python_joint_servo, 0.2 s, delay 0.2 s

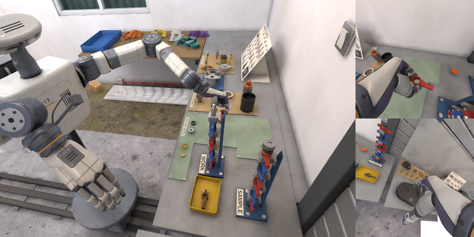R joints 121 47 -96 98 85 -81 51, 589 -211 403, 0 0 -100, 100 0 0, 96, tips 15 -12 123, 21 106 124, 4 106 125, -13 107 122, -28 104 102. L joints 98 59 -107 90 51 -55 112, 694 381 191, 40 -29 -87, -59 -81 0, 13, tips 15 -25 124, 16 -63 125, 7 -45 62, -10 -42 56, -22 -41 51. Torso joints 654. Camera 906 -331 833, -41 62 -67, 87 48 -9
right.servo_j([2.114, 0.820, -1.671, 1.707, 1.476, -1.407, 0.898])
right.gripper.move(0.096)
right.move_thumb(0.015, -0.012, 0.123)
right.move_index(0.021, 0.106, 0.124)
right.move_middle(0.004, 0.106, 0.125)
right.move_ring(-0.013, 0.107, 0.122)
right.move_little(-0.028, 0.104, 0.102)
left.servo_j([1.708, 1.024, -1.870, 1.579, 0.886, -0.962, 1.962])
left.gripper.move(0.013)
left.move_thumb(0.015, -0.025, 0.124)
left.move_index(0.016, -0.063, 0.125)
left.move_middle(0.007, -0.045, 0.062)
left.move_ring(-0.010, -0.042, 0.056)
left.move_little(-0.022, -0.041, 0.051)
torso.move(0.654)

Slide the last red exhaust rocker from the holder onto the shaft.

right.servo_j([2.115, 0.820, -1.670, 1.706, 1.477, -1.408, 0.897])
left.servo_j([1.861, 0.971, -1.796, 1.590, 1.022, -1.164, 1.888])
left.gripper.move(0.000)
left.move_thumb(0.016, -0.043, 0.119)
left.move_index(0.018, -0.044, 0.119)
left.move_ring(-0.010, -0.042, 0.057)
left.move_little(-0.021, -0.041, 0.051)
